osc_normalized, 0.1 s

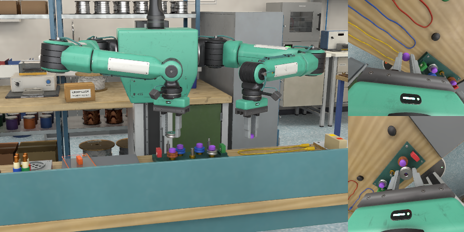R 533 -7 105, 0 0 -100, -55 -83 0, 35. L 530 266 88, 0 0 -100, 49 -87 0, 21. Base. Camera 1965 -222 500, -96 15 -23, 15 99 0

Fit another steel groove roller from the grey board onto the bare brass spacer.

[0.007, 0.049, -0.003, 0.013, 0.008, 0.111, 0.55, 0.000, 0.000, 0.000, 0.000, 0.000, 0.000, 1.00, 0.000, 0.000, 0.000]
